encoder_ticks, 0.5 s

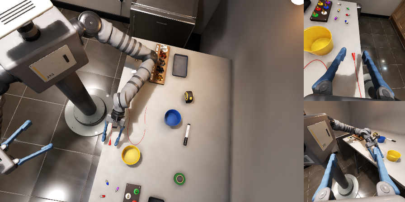R joints 20 42 19 122 -90 119 -77, 340 -225 282, -10 96 -25, 99 11 3, 124. L joints 54 38 -67 120 -145 64 -1, 511 -27 49, 38 -66 -64, -87 -50 0, 56. Camera 655 -17 1054, -16 30 -94, 66 74 12
2280,2521,2264,3438,1026,3407,1173,124,2658,2478,1291,3412,402,2773,2033,56

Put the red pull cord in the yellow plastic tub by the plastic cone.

2280,2521,2264,3438,1027,3407,1173,124,2634,2441,1275,3358,384,2739,2021,38
